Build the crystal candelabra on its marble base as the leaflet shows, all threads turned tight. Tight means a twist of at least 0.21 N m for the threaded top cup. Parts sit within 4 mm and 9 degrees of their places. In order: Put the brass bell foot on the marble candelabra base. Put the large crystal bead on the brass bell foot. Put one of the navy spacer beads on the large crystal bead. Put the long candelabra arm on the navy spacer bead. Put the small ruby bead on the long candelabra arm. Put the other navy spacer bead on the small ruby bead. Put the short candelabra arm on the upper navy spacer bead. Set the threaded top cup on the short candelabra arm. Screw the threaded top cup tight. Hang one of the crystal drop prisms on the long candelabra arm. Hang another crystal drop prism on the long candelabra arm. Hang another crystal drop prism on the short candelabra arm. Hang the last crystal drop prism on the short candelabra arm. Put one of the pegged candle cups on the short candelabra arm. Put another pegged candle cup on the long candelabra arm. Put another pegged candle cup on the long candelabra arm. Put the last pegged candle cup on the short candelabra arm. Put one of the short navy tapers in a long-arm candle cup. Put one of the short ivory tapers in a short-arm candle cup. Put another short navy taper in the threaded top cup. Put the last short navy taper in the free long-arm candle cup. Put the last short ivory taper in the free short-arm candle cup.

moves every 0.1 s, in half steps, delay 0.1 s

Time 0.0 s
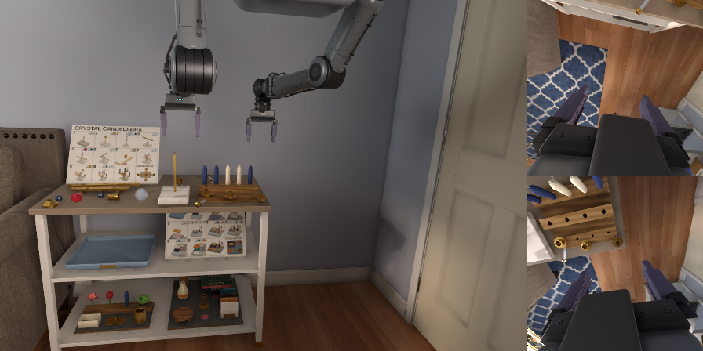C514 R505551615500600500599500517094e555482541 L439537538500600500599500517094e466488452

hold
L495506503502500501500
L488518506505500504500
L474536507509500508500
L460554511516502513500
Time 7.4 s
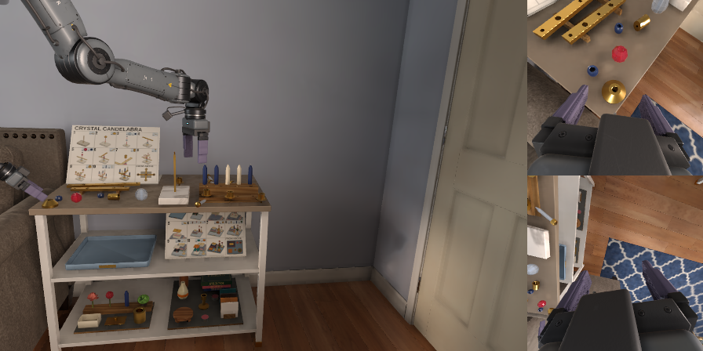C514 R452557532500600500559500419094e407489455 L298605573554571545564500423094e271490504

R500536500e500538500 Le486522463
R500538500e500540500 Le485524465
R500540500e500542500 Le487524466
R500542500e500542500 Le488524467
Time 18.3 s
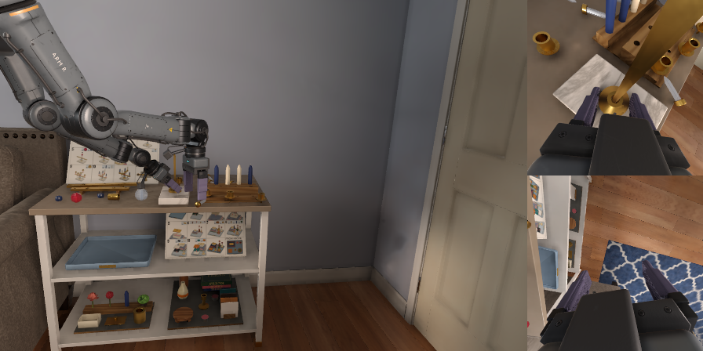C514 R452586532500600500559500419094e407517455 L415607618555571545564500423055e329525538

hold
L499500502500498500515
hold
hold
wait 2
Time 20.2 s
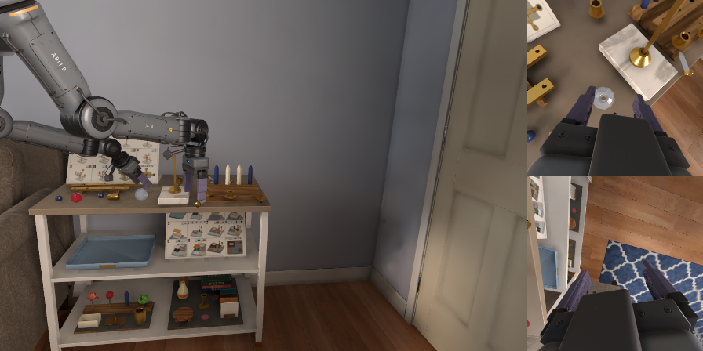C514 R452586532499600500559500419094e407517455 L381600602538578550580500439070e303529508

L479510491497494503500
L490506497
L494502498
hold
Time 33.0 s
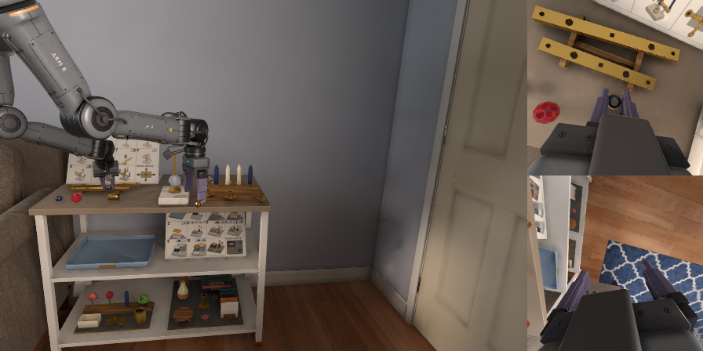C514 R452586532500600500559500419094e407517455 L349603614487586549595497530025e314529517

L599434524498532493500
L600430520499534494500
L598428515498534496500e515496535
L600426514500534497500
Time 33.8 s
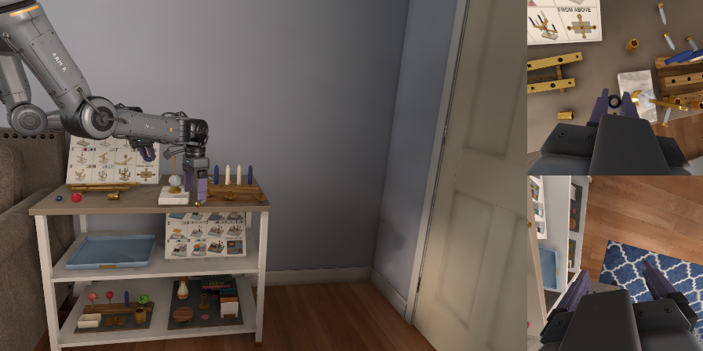C514 R452586532500600500559500419094e407517455 L392571621517586547597492478025e324527531

L590438494506542505500
L580454490508540506500
L560472490506532505500
L539488493506522502500
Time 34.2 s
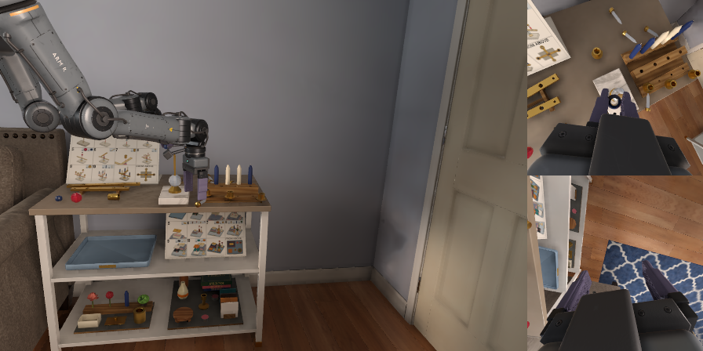C514 R452586532500600500559500419094e407517455 L410559619528585544586498450025e330525537

L522498495503512500500
L511500496500506500500
L506498499
L502498501502502501500
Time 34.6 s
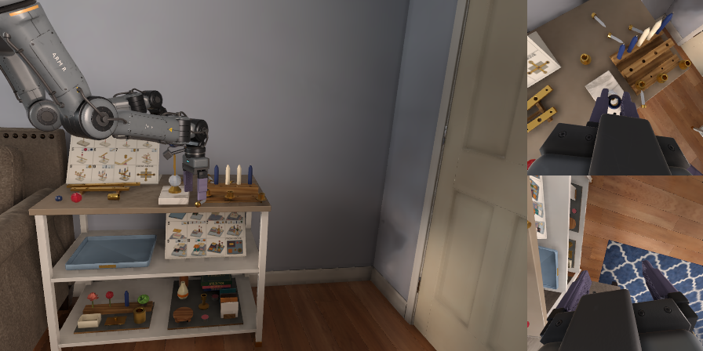C514 R452586532500600500559500419094e407517455 L415558618531585543582500442025e332524536

L500500500
L498502499500500500500
hold
hold
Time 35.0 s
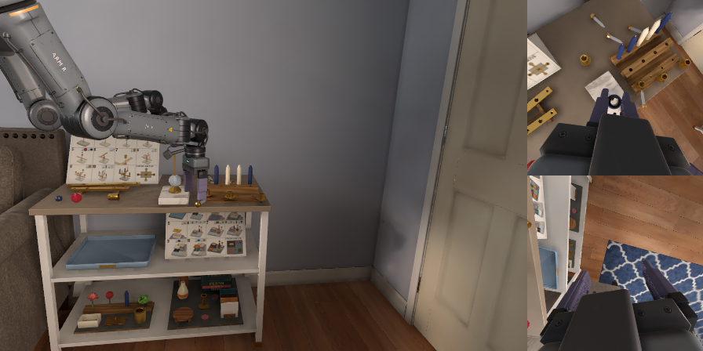C514 R452586532500600500559500419094e407517455 L415558618531585543581500442025e332524536

hold
L500504503
L500510503
L500516503
L500522503
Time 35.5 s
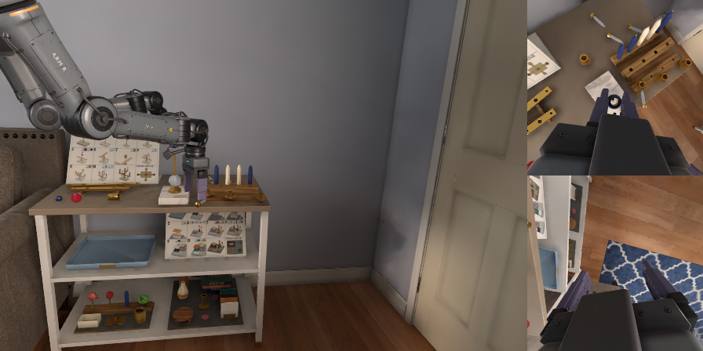C514 R452586532500600500559500419094e407517455 L415560619531585543581500442025e332524536

L500526503
L500528500
L501536498
L500544500
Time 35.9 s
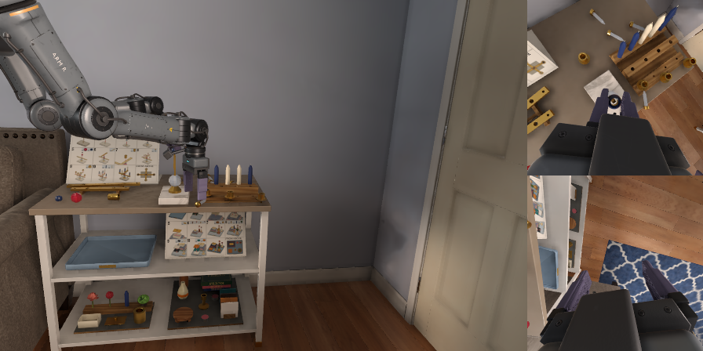C514 R452586532500600500559500419094e407517455 L415566619531585543581500442025e333525534

L499552502
L500560500
L501562498
L500560500
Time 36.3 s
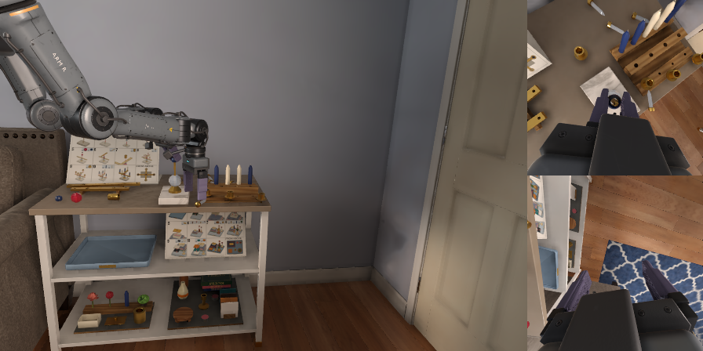C514 R452586532500600500559500419094e407517455 L415578619531585543581500442025e334524533

L500550500
L498540499
L498524499
L500512500
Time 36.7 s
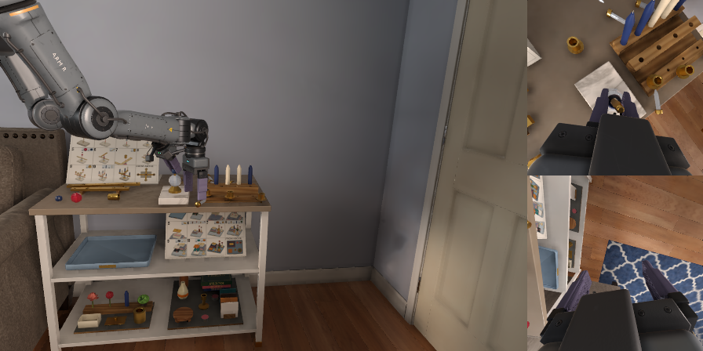C514 R452586532500600500559500419094e407517455 L415588619531585543581500442025e335524533

hold
L500502500
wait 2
L500502500499500502519
hold
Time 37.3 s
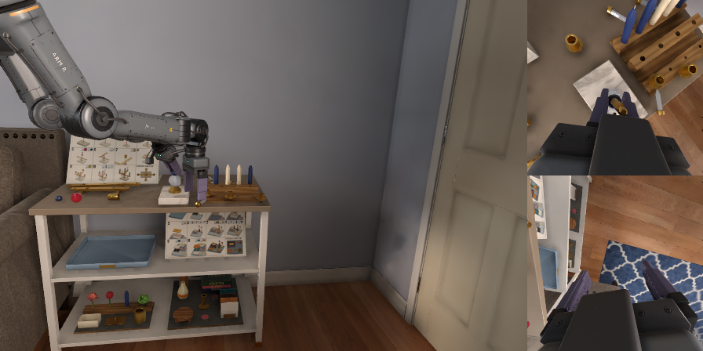C514 R452586532500600500559500419094e407517455 L415589619531585543581500442025e336524534

hold
hold
hold
L499498502
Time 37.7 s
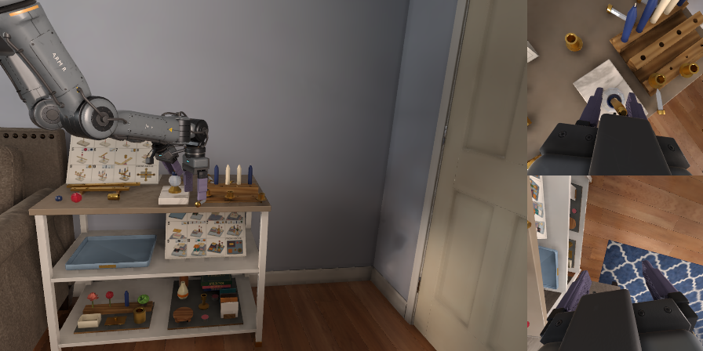C514 R452586532500600500559500419094e407517455 L415589619530585543581500442044e336524534

L498496499
L497492495
L493478489
L490462487
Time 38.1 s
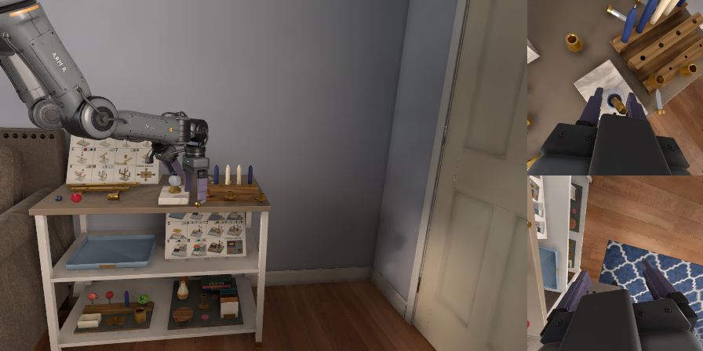C514 R452586532500600500559500419094e407517455 L415588618530585543581500442044e334525532

L484444487
L479424488500502500500
L464422497499506502500
L450432508497510503500
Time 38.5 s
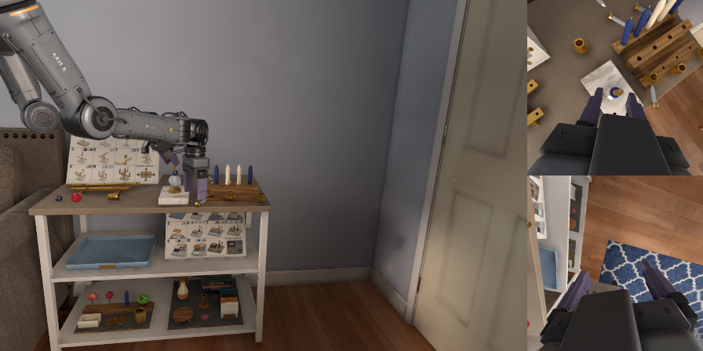C514 R452586532500600500559500419094e407517455 L411574615531585543581500441044e328527530

L432456520497514503500
L415488526497518503500
L402518526496520505500
L398538528496522505500
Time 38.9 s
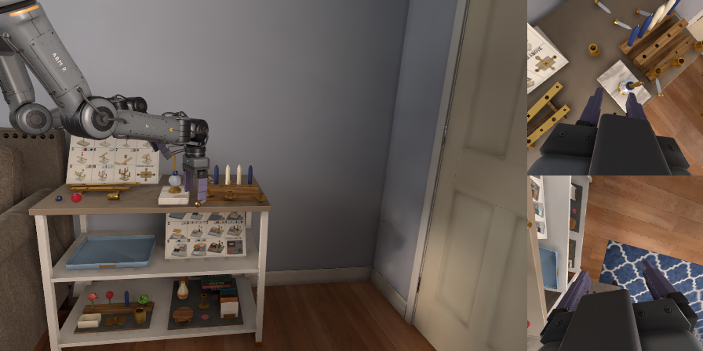C514 R452586532500600500559500419094e407517455 L394567620533587537573501432044e326528524

L399548529497522503500
L399552529497522503500
L396554529497522503500
L395552531497522503500
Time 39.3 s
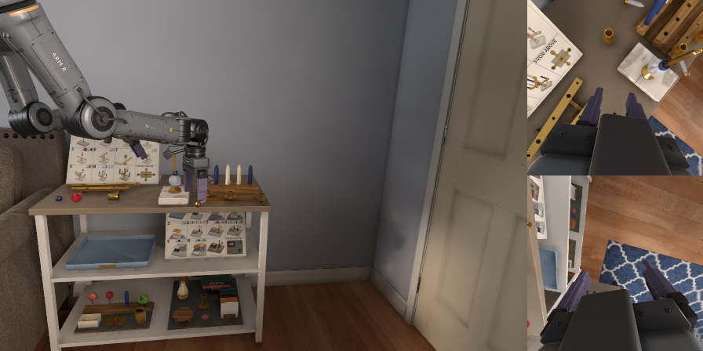C514 R452586532500600500559500419094e407517455 L372578626537588529560501420044e331527524

L396550529499522502500
L396550529499522502500
L396552529499522502500
L396550529499522502500
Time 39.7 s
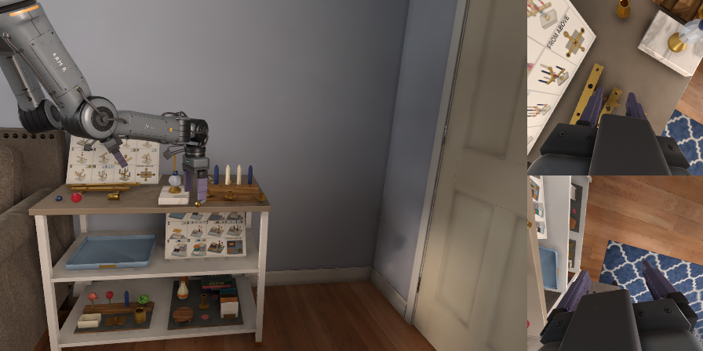C514 R452586532500600500559500419094e407517455 L349589633540589521545501411044e326525538

L403546527497520500500e444486568
L414540523497518500500
L436530518500514500500
L458520510500508500500
